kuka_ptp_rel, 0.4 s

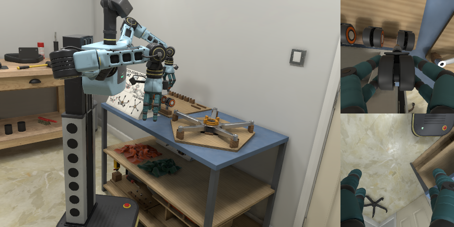R joints 56 104 -41 126 106 -98 -64, 323 -401 1060, 0 0 -100, 0 100 0, 112, tips 19 -66 131, 19 66 131, -19 66 131, -19 -66 131. L joints 18 126 -40 116 -63 62 -41, 313 487 974, -3 -1 -100, 75 -66 -1, 42, tips 18 28 130, 19 -30 131, -19 -30 131, -19 29 130. Torso joints 696. Base. Camera 439 -1437 1398, -4 95 -31, 99 7 7

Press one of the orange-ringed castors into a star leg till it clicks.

L: PTP_REL {A1 -13.16, A2 -12.66, A3 22.00, A4 3.81, A5 -11.16, A6 8.98, A7 -18.51}
L: GRIP(27.0)
